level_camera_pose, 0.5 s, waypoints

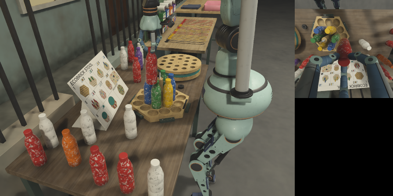R 4 340 945, 0 100 1, -76 0 -66, 24, tips 0 -20 145, 18 11 145, -17 10 145. Base. Camera 724, -2 54 84, 100 4 0
R501585486500600501424500434024t500500500i500500500m500500500 B500500500

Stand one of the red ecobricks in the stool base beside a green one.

R502621486500600501425500434009t500514493i483490490m517490491
